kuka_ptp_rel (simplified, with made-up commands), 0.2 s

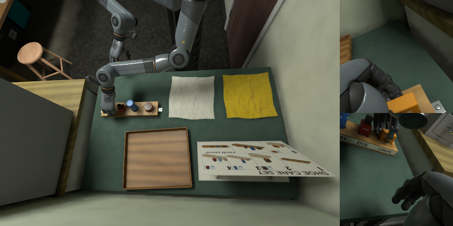R joints 19 55 -77 134 -9 -79 91, 371 -88 75, 1 2 -100, 100 -1 1, 64, tips 16 6 124, 27 87 125, 6 87 124, -16 87 121. L joints 32 13 -50 76 -3 -74 105, 638 35 51, 16 -27 -95, -74 -67 6, 18, tips 17 -27 124, 25 -61 125, 6 -63 125, -14 -59 120. Torso joints 734. Base. Camera 593 567 827, -18 -29 -94, -63 77 -12

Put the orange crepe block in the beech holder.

R: GRIP(64.3)
L: PTP_REL {A1 -0.04, A2 0.04, A3 0.08, A4 0.25, A5 0.00, A6 -0.18, A7 -0.08}
L: GRIP(21.6)
L: SET_thumb({thumb_x -0.2, thumb_y 2.5, thumb_z 0.1})
L: SET_index({index_x 0.1, index_y -1.9, index_z 0.1})
L: SET_middle({middle_x 0.0, middle_y -1.2, middle_z -0.8})
L: SET_ring({ring_x 0.0, ring_y -2.1, ring_z 0.0})
